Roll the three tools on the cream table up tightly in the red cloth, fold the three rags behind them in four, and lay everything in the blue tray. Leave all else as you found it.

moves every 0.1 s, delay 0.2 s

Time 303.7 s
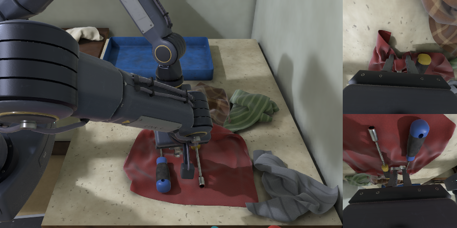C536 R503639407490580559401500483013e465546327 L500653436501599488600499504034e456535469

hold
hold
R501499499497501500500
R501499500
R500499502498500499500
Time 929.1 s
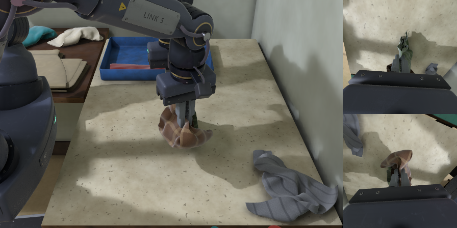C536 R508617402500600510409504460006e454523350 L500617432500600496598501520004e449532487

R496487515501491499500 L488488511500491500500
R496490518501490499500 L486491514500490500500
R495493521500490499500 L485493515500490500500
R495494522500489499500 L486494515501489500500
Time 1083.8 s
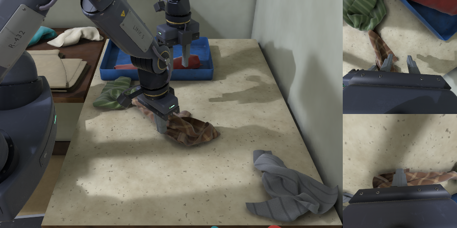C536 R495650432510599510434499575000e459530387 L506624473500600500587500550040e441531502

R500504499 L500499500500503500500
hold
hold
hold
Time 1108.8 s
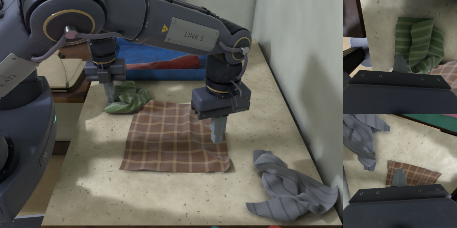C536 R525627396500600500405500468000e467535355 L456651470506600500600494499000e430526506

L498501499
L498502499
L499503499
L499503500
hold
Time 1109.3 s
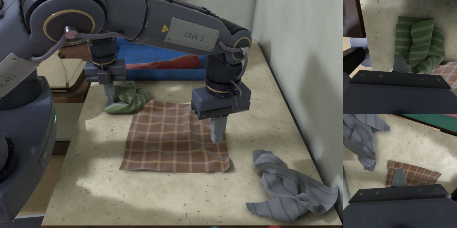C536 R525627396500600500405500468000e467535355 L455652470506600500600494499000e431526505

hold
L499500499
hold
hold
hold
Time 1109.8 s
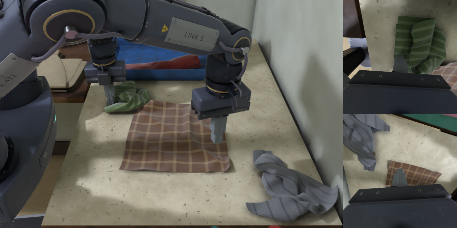C536 R525627396500600500405500468000e467535355 L455652470506600500600494499000e432527505

hold
L499501500
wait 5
L502501500500500500540
L507501500500500500540
L512500500500500500540
L514500500500500500540
L513499500500500500540
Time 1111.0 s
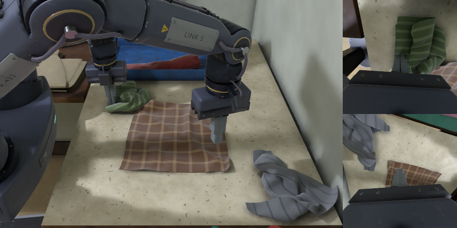C536 R525627396500600500405500468000e467535355 L457652470506600500600494499015e433528506

L513499500500500499540
L512499499500500499540
L513499499500500500540
L513498500500500500530
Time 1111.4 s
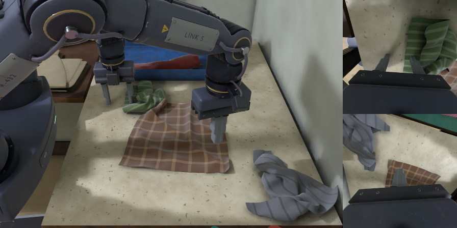C536 R525627396500600500405500468000e467535355 L463652470506600500600494499073e434529506

L513498500
L509499500
hold
L501500500
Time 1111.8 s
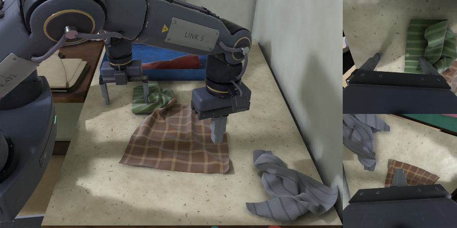C536 R525627396500600500405500468000e467535355 L469652470506600500600494499110e436530506

hold
hold
L499500500
hold
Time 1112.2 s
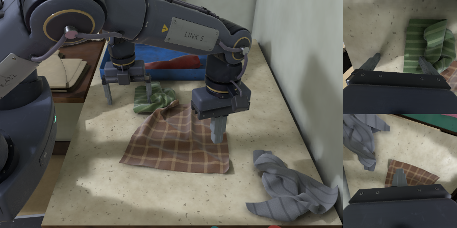C536 R525627396500600500405500468000e467535355 L469652470506600500600494499110e436531506

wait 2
L504496499500500499493
L508493500500500498500
L512492500500500497500
L512494500500500497504
L513495499500500497504
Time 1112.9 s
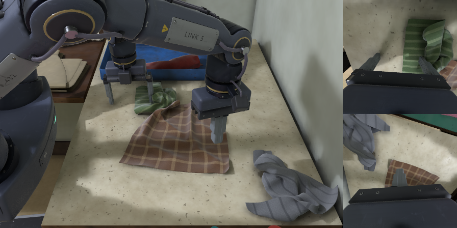C536 R525627396500600500405500468000e467535355 L472651470508600500600492499110e435530506

L513496499500500497504
L513498499500500497500
L513499500500500497504
L513500500500500497504
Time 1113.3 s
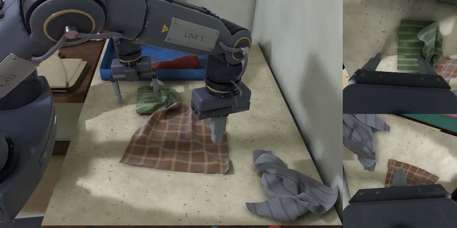C536 R525627396500600500405500468000e467535355 L477649470512599500599488499097e436530506

L512500500500500497504
L508500499500500498504
L502500499500500499504
L499503500500500500504
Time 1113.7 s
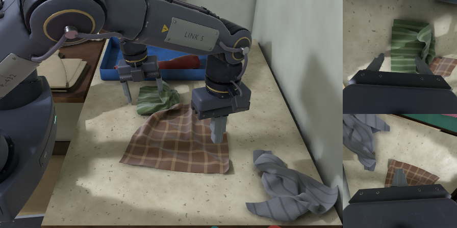C536 R525627396500600500405500468000e467535355 L483649470516599500599484499085e438531506

L499506500500500500504
L499507500500500500504
L499505500500500500504
L499502500500500500504
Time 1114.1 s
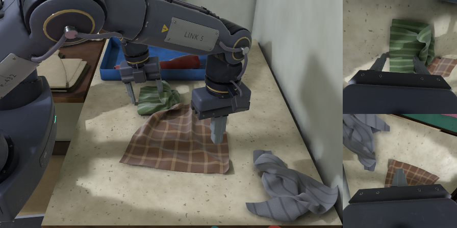C536 R525627396500600500405500468000e467535355 L483651470516599500599484499073e439532505

L499501500500500500504
L500500500500500499504
L500500500500500499504
L500500500500500499504
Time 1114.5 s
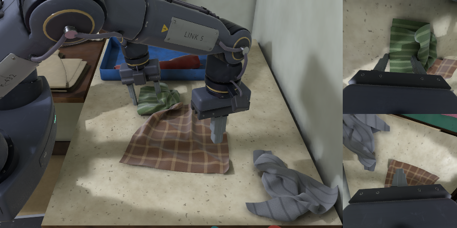C536 R525627396500600500405500468000e467535355 L483652470515599500599485499061e439533505

L499500499500500500504
L499500500500500500504
L499500500500500500504
L499501500500500500504
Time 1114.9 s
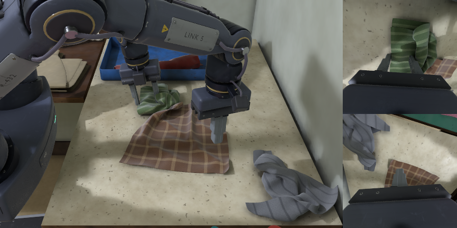C536 R525627396500600500405500468000e467535355 L483652470516599500599484499049e440533505

L499501499500500500504
L499501499500500500504
L500501500500500500504
L500501500500500500504
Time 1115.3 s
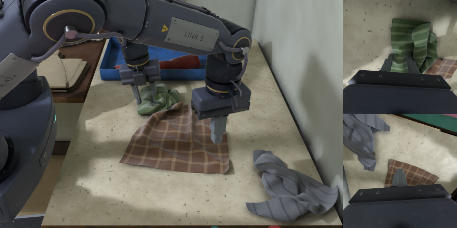C536 R525627396500600500405500468000e467535355 L483652470515599500599485499037e440533505

L500500500500500499504
L499500500500500499504
L499500500500500500504
L499500500500500500504
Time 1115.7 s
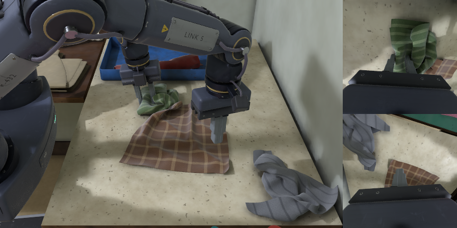C536 R525627396500600500405500468000e467535355 L483652470516599500599484499025e440533505

L499500500500500500504
L498500500500500500531
L493500499500500502500
L488500499500500503500
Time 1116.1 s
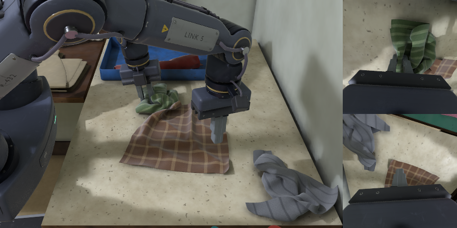C536 R525627396500600500405500468000e467535355 L483652470516599500599484499016e440533505

L486500500
L488499500500500502500
L492499500
hold
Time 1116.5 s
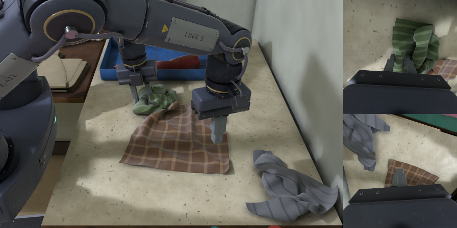C536 R525627396500600500405500468000e467535355 L479652470514599500599486499043e439532505

hold
hold
R498499502 L499497500
R496499504500501500500 L499494500
R492498509500503500500 L499490500499500501500
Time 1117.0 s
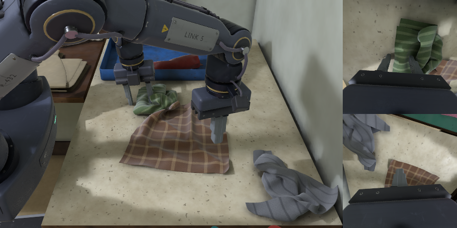C536 R525627396500600500405500468000e467535355 L478652470512599500599488499051e438531505

R489497512500504500500 L498486500499500502500
R486495517500504500500 L498482501499500502500
R485495519500505500500 L497479501498500502500
R484496519500505500500 L497478501498500503500
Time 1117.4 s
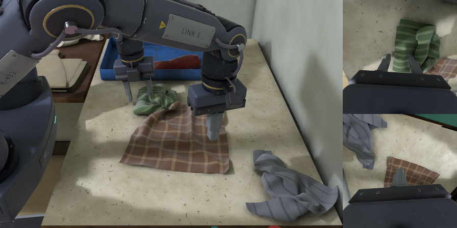C536 R522626400500600500404500472000e466533358 L477648470510599499599490500051e434529507

R484496519500505499500 L497479501499500503500
R485496517501505500500 L498480500499500502500
R488496515501504500500 L498483501499500502500
R491497510500503500500 L499488500
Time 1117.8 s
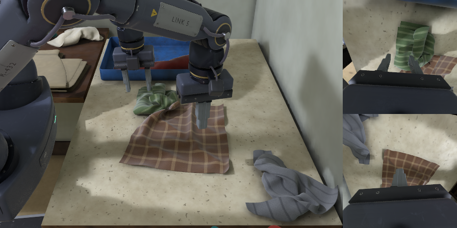C536 R516624408500600499402500479000e463530361 L476639471507600497600493500051e427526508

R494498507 L499492500499500501500
hold
hold
hold
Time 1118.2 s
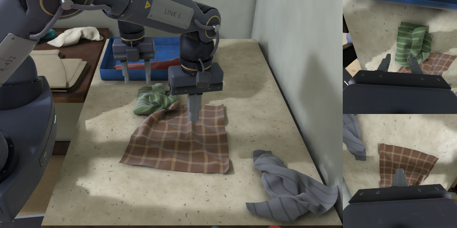C536 R513624412500600500402500483000e463530363 L476635471505600495600495500051e425525509

hold
R497499503501501500536 L499499501500500500493
R494499507502501500500 L499499502499500500500
R490499513503502500500 L499500505497500501500
R486500518504503500500 L500500507496501501504
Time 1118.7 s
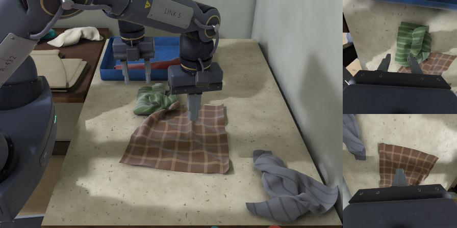C536 R513624413500600501401500483000e463529363 L476635472505600495600495500051e425525509

R482500525505504500500 L500501509495500501504
R481500528505504501500 L499500509495500501504
R480500529506504501500 L499500510494500501504
R480501528506504501500 L500500511494501501500
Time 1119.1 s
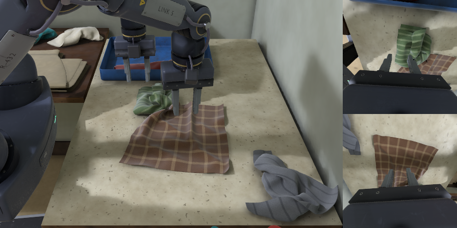C536 R507624421500600506401501488036e461528366 L476635475503599489600496500045e423526513

R480500529506504500500 L500501511494501501493
R480500529506504500500 L500501510494500501500
R480500529506504500500 L499500510494500501500
R480500528506504501500 L499500510494500501500
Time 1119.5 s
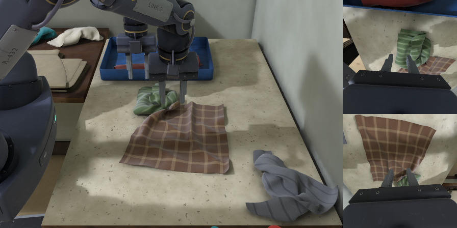C536 R500624433500599514400501493036e460527369 L477636479502598481600498499039e420529517

R482500525506504501500 L499500509495500501500
R484500521505503501500 L500500507496500501493
R489500515504502500500 L500500505497500500500
R493499509 L499500503498500500493
